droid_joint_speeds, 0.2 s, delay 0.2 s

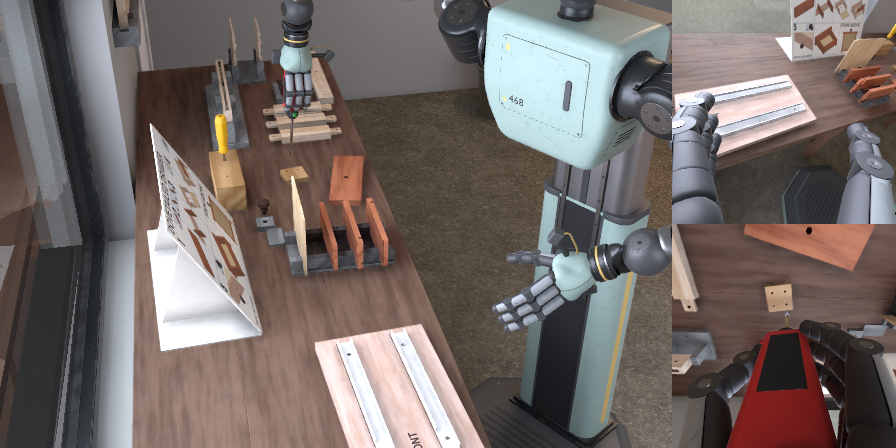R joints 57 126 -75 105 -67 15 9, 191 -689 225, 9 -2 -100, 41 91 2, 36, tips 0 -25 144, 23 24 147, 0 29 146, -23 28 147. L joints -16 47 23 138 -67 3 157, 419 184 250, 46 -75 -48, -81 -57 12, 126, tips 0 76 145, 23 -74 147, 0 -74 147, -23 -74 147. Torso joints 786. Base. Camera 1460 939 1204, -55 -64 -55, -75 66 -2

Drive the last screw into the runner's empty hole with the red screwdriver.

[0.38, 0.13, -0.07, 0.57, 0.42, -0.22, 0.37, 0.83, 0.000, 0.000, 0.000, 0.000, 0.000, 0.000, 0.000, 0.000, 0.000, 0.000, 0.000, 0.000, 0.00, 0.00, 0.00, 0.00, 0.00, 0.00, 0.00, 0.00, 0.000, 0.000, 0.000, 0.000, 0.000, 0.000, 0.000, 0.000, 0.000, 0.000, 0.000, 0.000, 0.000, 0.000, 0.000, 0.00]
